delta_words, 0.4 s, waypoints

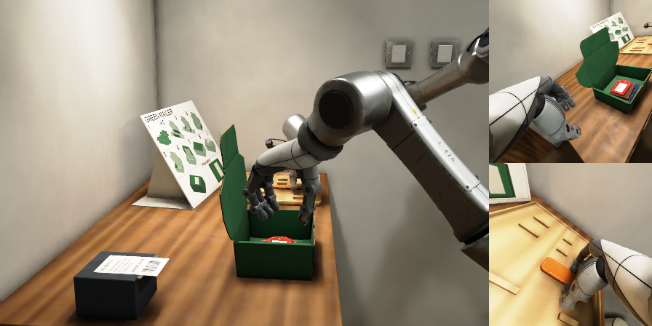R 155 452 1650, 0 100 2, 14 -2 99, 16, tips 16 28 122, 17 73 124, 7 47 71, -11 44 64. L 67 261 814, 6 96 27, 85 9 -52, 40, tips 14 -22 134, 25 -79 135, 7 -79 135, -11 -79 131. Base. Camera 463, 0 22 98, 100 1 0

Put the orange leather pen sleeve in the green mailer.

R up 22 close 15t500505499i500495498m500501497r500502497 L right 0 open 1t500501500i500500500r500501500 B500500500
